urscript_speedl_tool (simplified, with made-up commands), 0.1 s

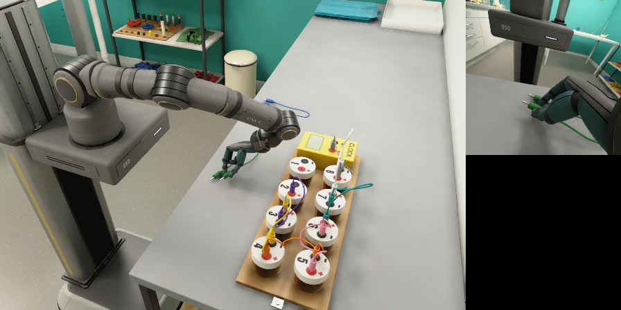R -17 699 780, -35 85 -39, -74 0 67, 1, tips 15 30 105, 13 51 106, 6 37 54. Base. Camera 730, -1 63 78, 100 1 0

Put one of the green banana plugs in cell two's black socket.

speedl(in_tool([0.045, -0.045, -0.107, -0.28, -0.46, 0.45]), a=5)
rq_move(255)
set_thumb([0.000, 0.000, 0.000])
set_index([0.000, 0.000, 0.000])
set_middle([0.000, 0.000, 0.000])
set_base([0.000, 0.000, 0.00])
